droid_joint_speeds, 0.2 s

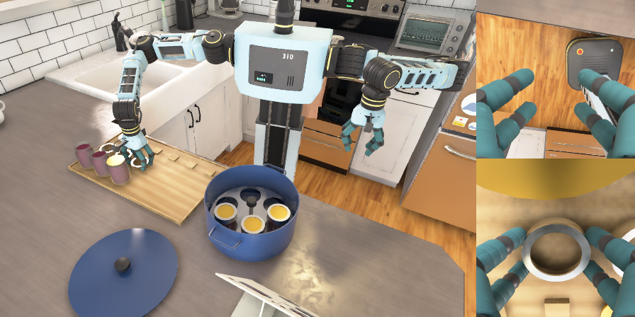R joints 63 86 -82 106 -97 72 -56, 396 -428 24, 0 0 -100, -22 -97 0, 52, tips 19 -34 131, 19 35 131, -19 34 131, -19 -34 131. L joints 119 86 -101 135 -76 101 -43, 330 298 220, 0 0 -100, -5 -100 0, 38, tips 18 27 131, 19 -27 131, -19 -27 131, -19 27 131. Torso joints 786. Base. Camera 1111 176 754, -74 -23 -64, -30 95 1

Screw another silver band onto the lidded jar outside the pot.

[0.00, 0.00, 0.00, 0.00, 0.00, 0.00, 0.00, 0.70, 0.000, 0.070, -0.014, 0.000, -0.113, -0.030, 0.000, -0.109, -0.031, 0.000, 0.112, -0.031, 0.00, 0.00, 0.00, 0.00, 0.00, 0.00, 0.00, 0.66, 0.000, 0.000, 0.000, 0.000, 0.000, 0.000, 0.000, 0.000, 0.000, 0.000, 0.000, 0.000, 0.000, 0.000, 0.000, 0.00]
